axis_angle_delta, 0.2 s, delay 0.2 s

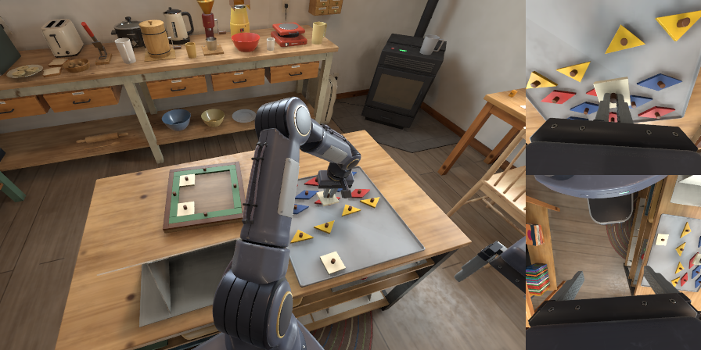R 377 2 398, 0 0 -100, 0 100 0, 110. L 502 476 93, 7 14 -99, -89 46 0, 12. Base. Head 62 46. Camera 11 71 803, 33 61 -72, 88 -47 0

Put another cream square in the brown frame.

right position: 0.0 0.0 0.0; rotation: -0.21 -0.97 -0.07 0.1
left position: -6.9 7.9 0.0; rotation: -0.08 -0.06 -0.99 1.5; gripper: 0.8
base: 0.0 0.0 0.0
